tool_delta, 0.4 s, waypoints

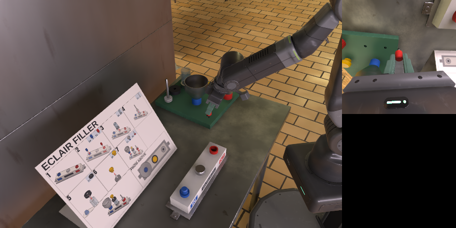R 100 711 808, -29 95 14, -43 0 -90, 19. Camera 1668, -5 67 74, 100 7 0

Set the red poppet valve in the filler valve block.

R534589469494500484497
